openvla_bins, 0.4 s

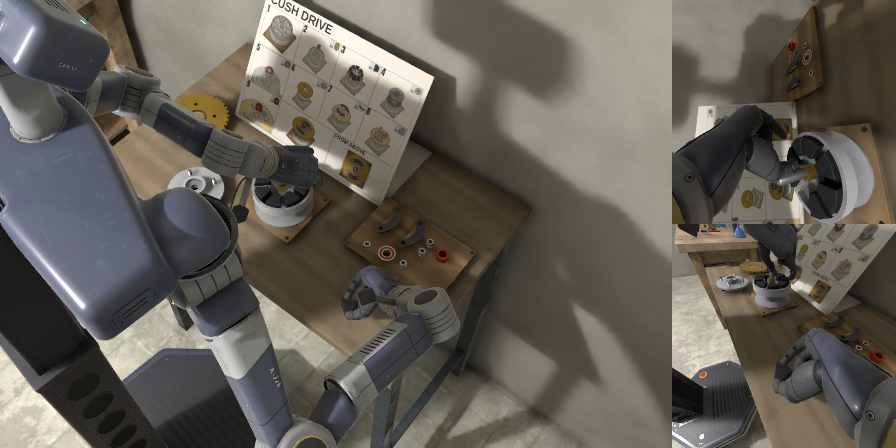R 26 148 1313, -53 50 69, -5 -83 56, 12, tips 15 27 124, 15 66 125, 7 44 68, -10 40 60, -21 40 54. L -68 -85 1408, 4 5 100, -100 -9 5, 22, tips 16 -20 124, 15 -70 125, 7 -45 63, -10 -42 56, -22 -42 51. Base. Camera 1226, 0 -56 -83

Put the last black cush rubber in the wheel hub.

97 60 136 127 110 102 0 128 128 128 128 128 128 128 128 126 128 129 127 128 128 126 115 105 84 121 129 131 57 128 127 128 128 127 128 128 129 135 128 128 130 128 129 131 128 128 128
